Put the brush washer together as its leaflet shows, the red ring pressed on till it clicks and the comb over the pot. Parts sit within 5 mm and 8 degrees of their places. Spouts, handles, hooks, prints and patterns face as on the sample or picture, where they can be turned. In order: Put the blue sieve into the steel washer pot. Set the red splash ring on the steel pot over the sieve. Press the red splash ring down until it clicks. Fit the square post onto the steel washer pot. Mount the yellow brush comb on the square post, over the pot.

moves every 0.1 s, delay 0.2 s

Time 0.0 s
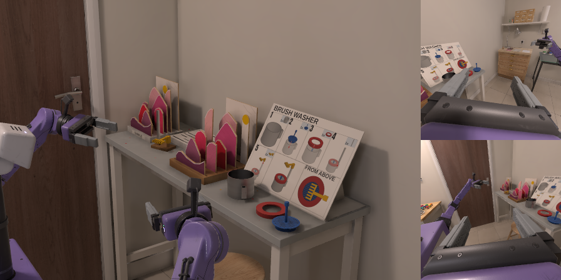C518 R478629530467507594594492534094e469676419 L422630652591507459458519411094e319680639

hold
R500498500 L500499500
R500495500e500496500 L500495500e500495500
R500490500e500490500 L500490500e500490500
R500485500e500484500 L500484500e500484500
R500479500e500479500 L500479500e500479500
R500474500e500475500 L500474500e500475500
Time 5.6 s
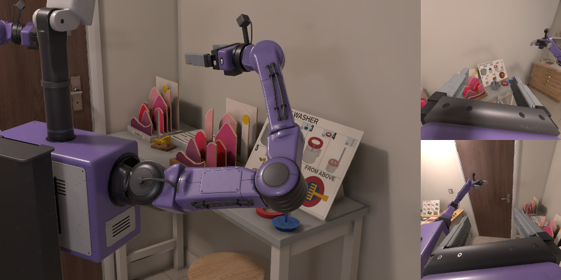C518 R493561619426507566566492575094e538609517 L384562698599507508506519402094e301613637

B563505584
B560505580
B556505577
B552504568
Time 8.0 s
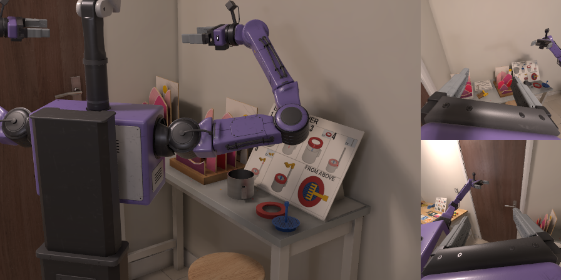C518 R486561698412507546546492589094e555609610 L361562749595507532530519407094e296613669

B504501410
B504501409
B504501409
B504501412
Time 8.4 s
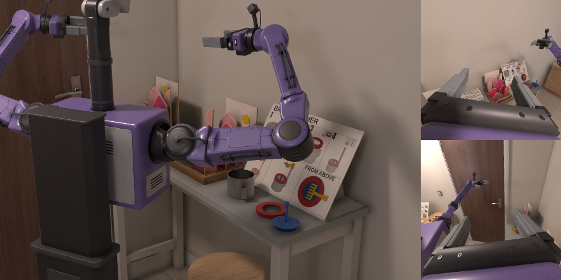C518 R505561681425507566565492575094e551609579 L396562760599507508507519402094e313612698

B504501416
L500500500 B504501421
B504501427
B504501433
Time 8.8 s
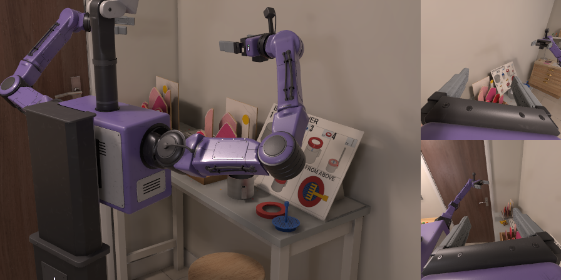C518 R519561659443507582581492558094e539609549 L432562762599507484483519403094e336612722

L499500500 B503501441
B503502451
B502502460
R499499501 B502502470
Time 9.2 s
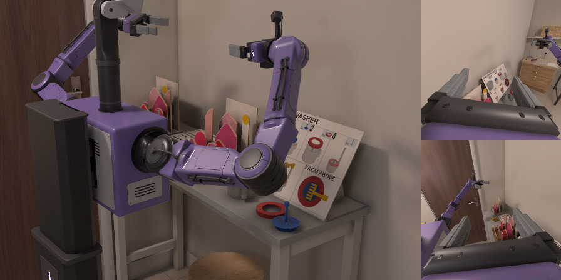C518 R526561641459507591591492541094e525609529 L460562758594507467466519408094e358612736

L498500501 B502502479
B502502490
R500500502 L498500501
hold
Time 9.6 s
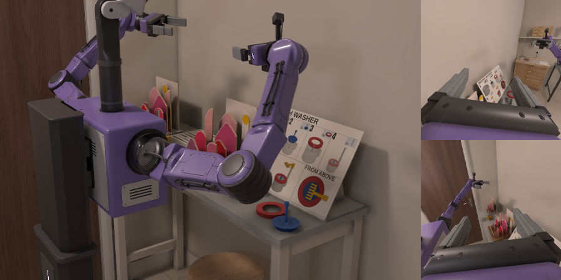C518 R528561632468507594594492533094e517609520 L473562754590507458457519412094e370613742

hold
hold
hold
hold
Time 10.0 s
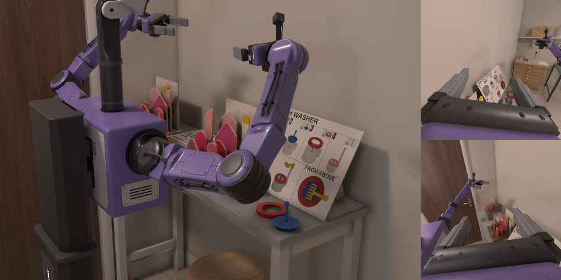C518 R528561632468507595594492532094e517609520 L473562754590507457457519412094e371613742

R503504504502500501500 L503504504499499499500 B500500500
R506510509504500501494 L506509510499498499495
R512522518507501502500 L513518520497496497500
R519533526510503504495 L520527530496493496494
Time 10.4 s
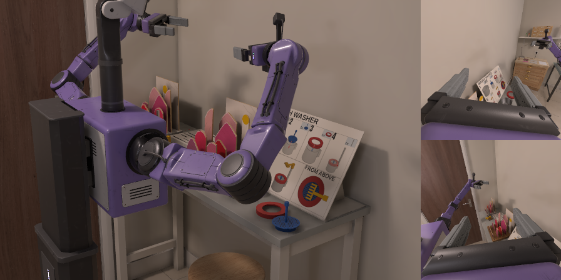C518 R529561632468506595594492532093e517609520 L474562755590506458457519412094e371613742

R525545532511506506500 L527536539494490494500
R529552534511510507494 L530541545494488493493
R531558532508514507500 L530545547493485492500
R532562529504517508494 L528546548493482492494
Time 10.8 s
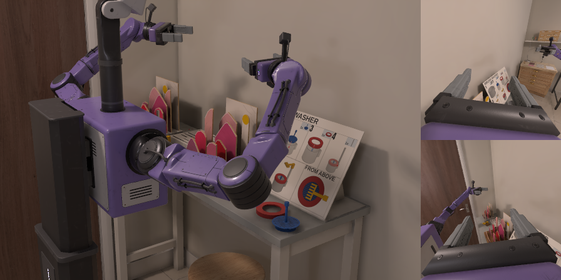C518 R535572640471495596596493528077e518612520 L480571764594500465465517408077e370615742

R532566524500519509500 L526547546492480492500
R530568520497520510494 L523546544492478493493
R528568516494521510500 L520546540491477495500
R526567512492521510494 L516545536491477497494
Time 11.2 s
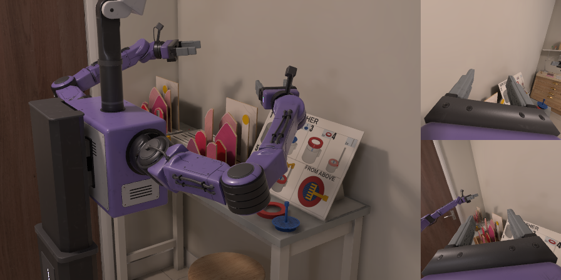C518 R545592650490488599599501510065e518615520 L489585779598489483484511402064e370617742

R524562507491521511500 L512543533491477499500
R523558504491521511493 L509542530491478501495
R522553501491521511500 L506541528490478504500
R521546499491520510500 L503537524490479506500
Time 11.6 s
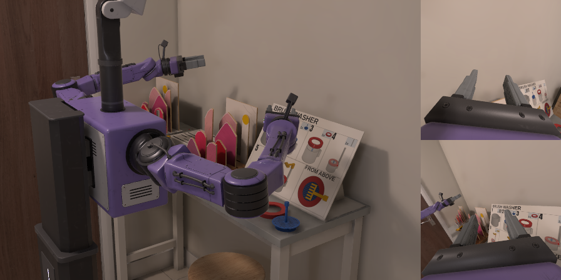C518 R553613654514496599598513486052e518618520 L494600792598485510510502401053e370620742

R514532498494515508500 L502527517493485505500
hold
hold
hold
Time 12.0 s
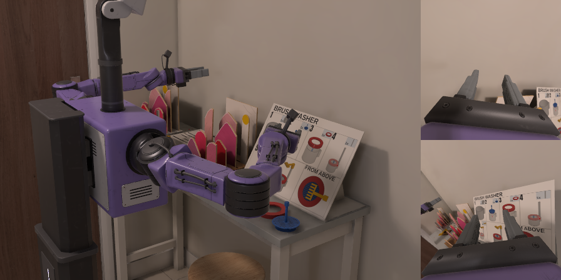C518 R559627653534507594591521465052e519618521 L495611799595492531531493405053e369621742

R500500500
hold
hold
hold
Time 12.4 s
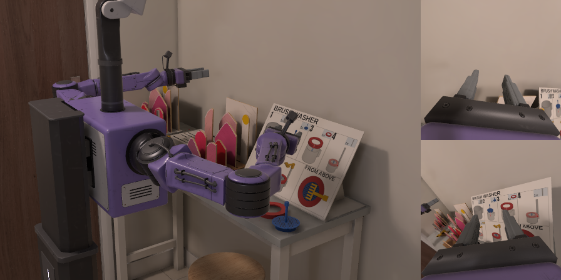C518 R559628653535508593591521464052e519618521 L496612799594493532532493405053e370621742

R500500500499501500493 L500500500499499500495
R505509498497505502500 L500507506497495502500
R511520495493511506494e503493504 L499518513494489505495e502499501
R515531491490516509500e505490505 L496527519491484509500e503498501
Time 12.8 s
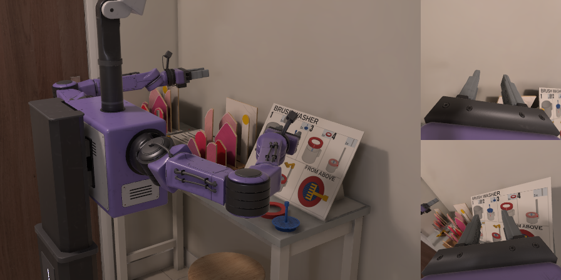C518 R560628653536509593591521463045e519618521 L496612799594493533532492406048e370621742

R515535489486517510500e506488507 L494530521490482512495e504497502
R511536487484516511500 L492529520489483514500e505494502
R507536486481513512500 L491526519489483515497
R503535485480511512500 L489523518489484515500
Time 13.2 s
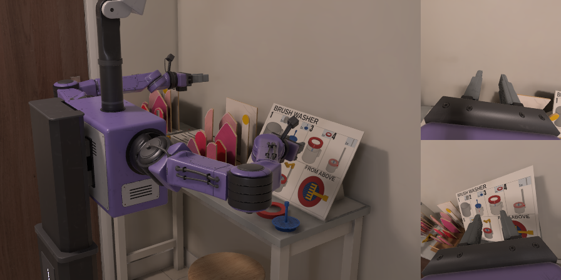C518 R564637651549522584581524447041e521616522 L494619805588505548548488413039e370620743

R501535485479509512500 L488521517489485516500
R497533484479508513500e505489508 L486519515489486517500e510462500
R495531483479506513500e506483511 L484517513488487517500e510458499
R492528482479505514500e506482512 L479515512487488518500e511458498
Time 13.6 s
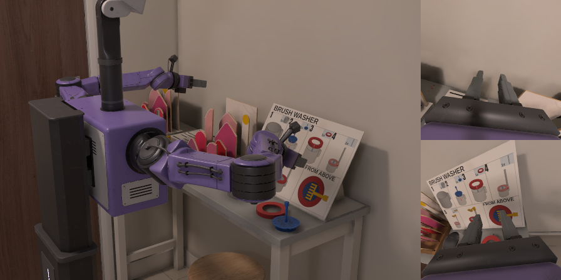C518 R565648646554546571571521432041e523612525 L491627811575525561565487425036e372618744

R491526482479505514500 L468511516486486521500e507460496
R489523481479505514500 L465512513485487521500e508474498
R487520481479505515500 L471512506485491520500e508483499
R486518481480504515500 L473512502485493519500e509490501
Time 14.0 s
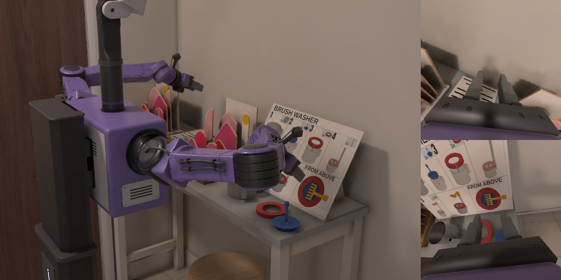C518 R563658640549569554564514424041e524606528 L485632814561547564575491435036e376607744

R486516480480504516500 L472512500484495518500e508492501
R485513481481504515500 L470511497483496518500e506492500
R484510482482504515500 L467511496482497517500
R486506487486503512500 L464511495482498516500
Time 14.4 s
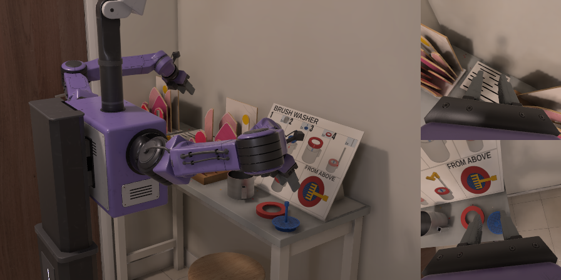C518 R559664634538586534558506419041e526600533 L476636815544569558582497442036e378603744

R490504491490502509500 L461513496481498516500
R494502495494501505500 L457514496481499515500
L454515498481499515500
L451516499481499513500
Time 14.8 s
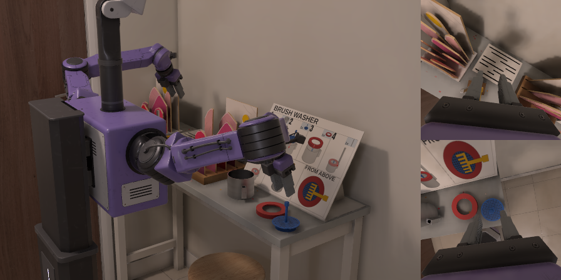C518 R555666630527594519555501417041e527594538 L464640814529586543583500445036e379601743

L451516501482499512500
L458514502485498509500
L468510502489499507500
L481506501
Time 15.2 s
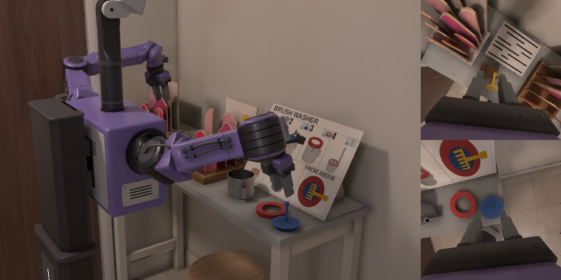C518 R554666629526595517555500416041e528593539 L449645813515596524584500445036e380599743

L490503501497500503500
hold
hold
hold
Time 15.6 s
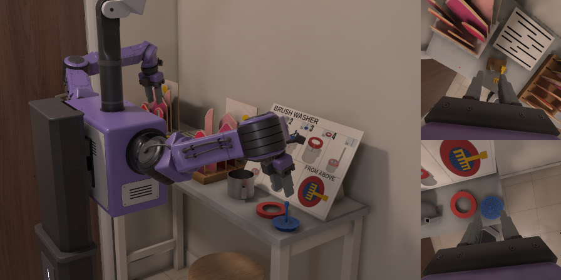C518 R554666629526595517555500416041e528593539 L443647814511598516584500446036e380599743

R502506501
R504513502
R507524504
R508531506
R508532506
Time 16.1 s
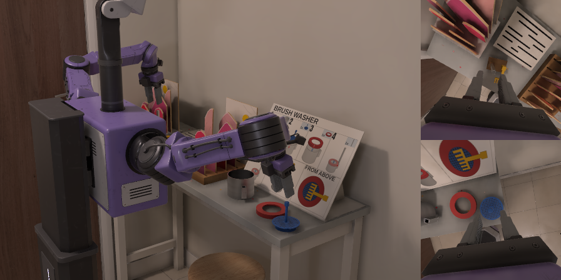C518 R555667629526595517555500416041e528593540 L442647814510598516584500446036e380599743

R508529506
R506522504
R504516503
R502510501
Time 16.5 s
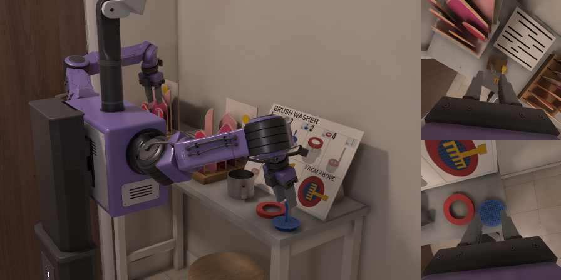C518 R557677631526595517555500416041e531595544 L443647814510598516584500446036e380599743

hold
hold
R500500500500500500460
hold
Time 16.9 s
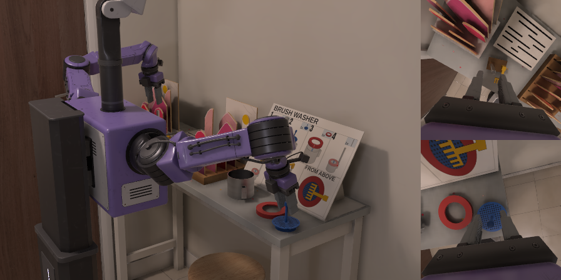C518 R558682632526595517555500416041e533596546 L443647814510598516584500446036e380599743

hold
hold
hold
hold
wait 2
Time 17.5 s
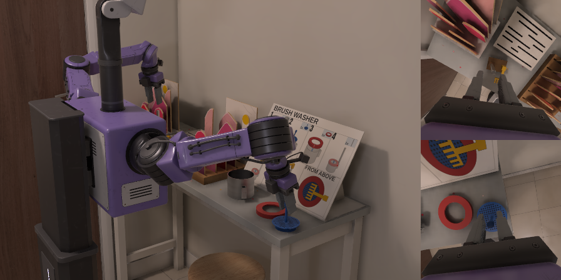C518 R558682632526595517555500416013e533596546 L443647814510598516584500446036e380599743

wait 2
R500493500
R500486501
R498475504500498501500
R495469510500494501500
R489470521499488501500
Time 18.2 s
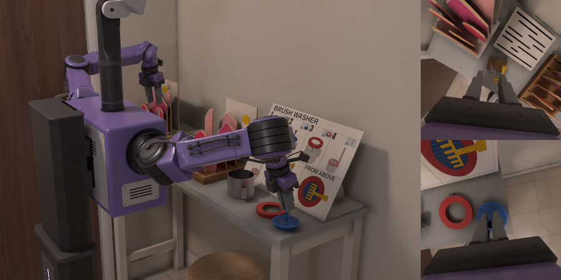C518 R558680632526595517555500416012e532596546 L443647814510598516584500446036e380599743

R484475532498482501500
R481479539498478502500
R479480541498476502500
R479479541499475502500
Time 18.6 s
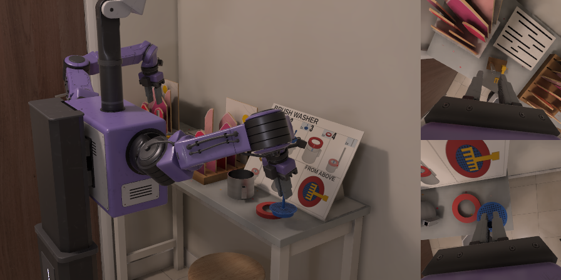C518 R556671637523595519563500423012e532592548 L443647814510598516584500446036e380599743

R479479541500475501500
R479479541501475501500
R479480541501475501500
R479482542501475501500
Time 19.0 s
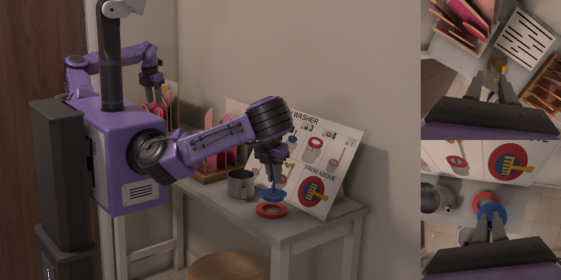C518 R549664651516596522582499443012e533588558 L443647814510598516584500446036e380599743

R478485543501475500500
R478489544502476500500
R478494544503476500500
R479500542503477500500
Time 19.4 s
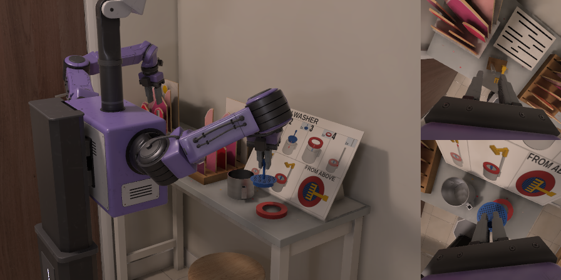C518 R542658664508596526595500468012e534586568 L443647814510598516584500446036e380599743

R481505538503479499500
R485507529503483499500
R489506520502488499500
R494504511
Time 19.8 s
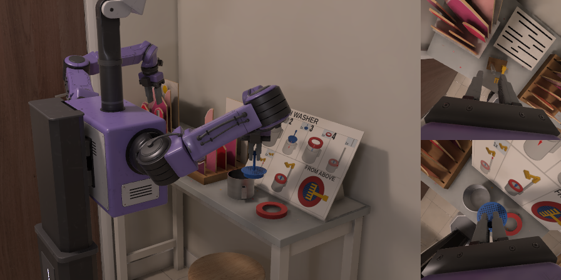C518 R535657678501596529600501494012e535588580 L442647814510598516584500446036e380599743

hold
hold
hold
hold
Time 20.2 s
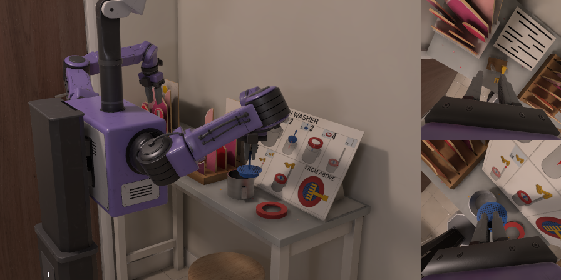C518 R532659684499595531600500504012e535589584 L443647814510598516584500446036e380599743

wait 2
R496500505
R492500512
R485501521501499500500
R481504526 L500500500
R484511523
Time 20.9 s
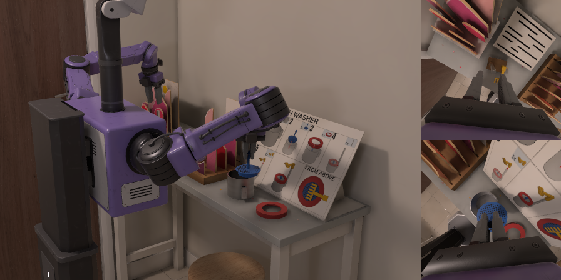C518 R531659686499595531600500504012e535589586 L443647814510598516584500446036e380599743

R489518515
R496524506
R499528501
R500533500
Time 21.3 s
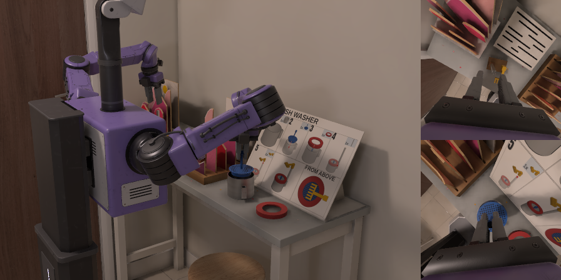C518 R526663693499595531600500505012e534591593 L442647814510598516584500446036e380599743

R500536500
R500533500
R500527500
R500519499500500500500
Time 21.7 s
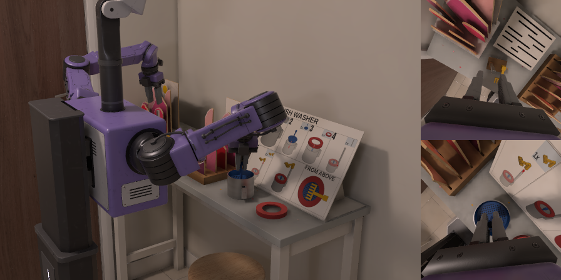C518 R526674693499595531600500505012e535595596 L443647814510598516584500446036e380599743

R500514499
hold
R500504500
hold
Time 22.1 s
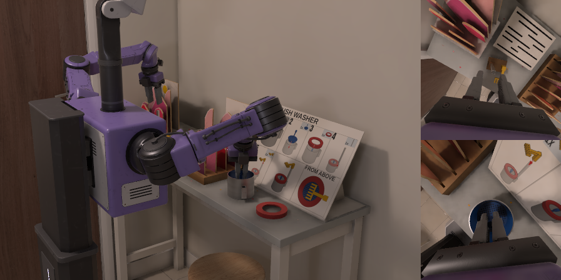C518 R526680693499595531600500505012e536598597 L443647814510598516584500446036e380599743

hold
R500500500500500500516
hold
R500500500
hold
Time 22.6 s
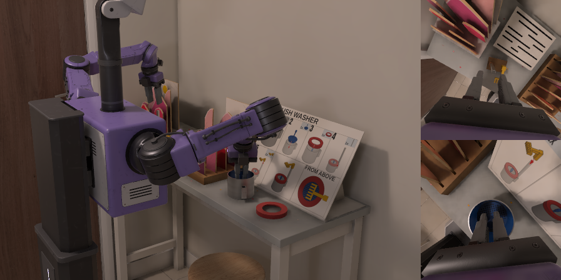C518 R526681693499595531600500505028e536599597 L443647814510598516584500446036e380599743

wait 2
R500494498
R500486495
R500472491
R502463487500501500503
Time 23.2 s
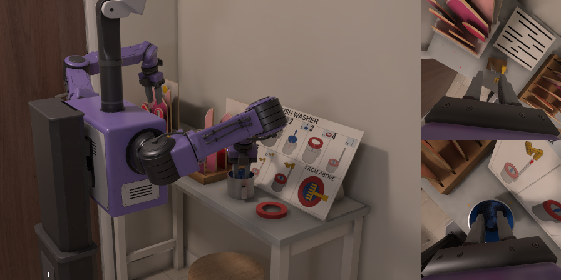C518 R526680692499595531600500505028e536599597 L443647814510598516584500446036e380599743

R506465479499505500500
R513474471499510501503
R519488464498516501500e499485467
R525498459498521500504
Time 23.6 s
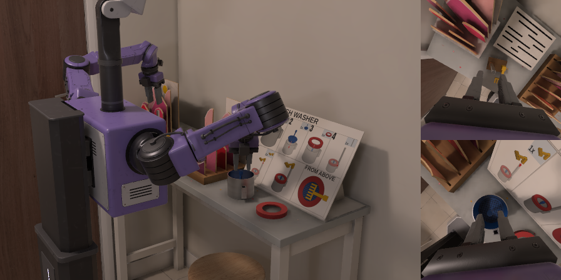C518 R526669688500595531600500502034e535594592 L443647814510598516584500446036e380599743

R527505456498524500500
R528508455499525500503
R528510455500525500500
R528512455500525499500
